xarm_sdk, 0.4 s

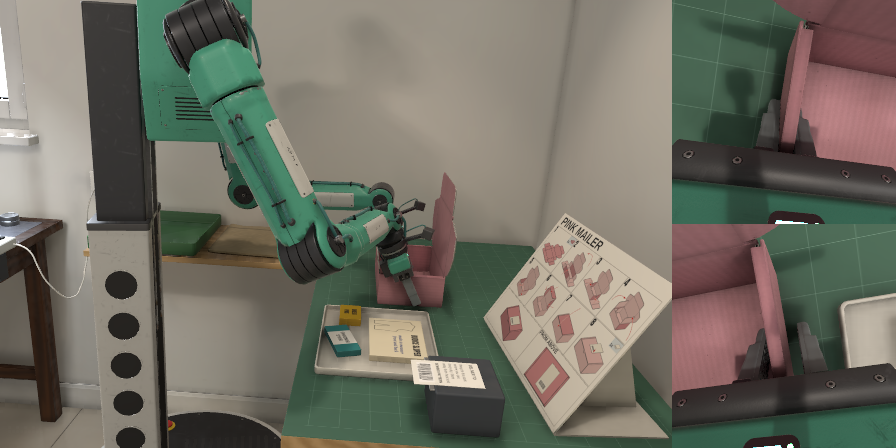R 541 -45 24, 44 -10 -89, -20 -98 1, 29. L 590 182 21, 43 -8 -90, -19 -98 0, 9. Base. Camera 134 -1263 577, 16 94 -29, 99 -15 5
right.set_servo_cartesian([540.8, -45.0, 23.6, 179.4, -26.6, -11.3])
right.set_gripper_position(220)
left.set_servo_cartesian([589.6, 182.4, 21.2, -179.9, -25.7, -11.2])
left.set_gripper_position(73)
base.move(0.0, 0.0, 0.0)

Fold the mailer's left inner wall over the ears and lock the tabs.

right.set_servo_cartesian([532.5, -40.7, 62.4, 177.7, -22.3, -5.1])
left.set_servo_cartesian([578.6, 185.8, 61.9, -178.3, -22.1, -17.1])
left.set_gripper_position(257)
